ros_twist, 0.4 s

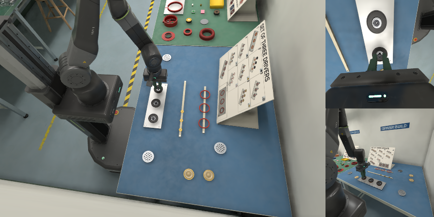R 378 95 46, 0 0 -100, -100 0 0, 15. Base. Camera 551 -449 840, -14 46 -88, 99 13 -9

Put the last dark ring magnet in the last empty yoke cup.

twist: {linear: {x: 0.000, y: 0.001, z: -0.023}, angular: {x: 0.00, y: 0.00, z: 0.00}}
gripper: {position: 0.010}
cmd_vel: {linear: {x: 0.000, y: 0.000}, angular: {z: 0.000}}
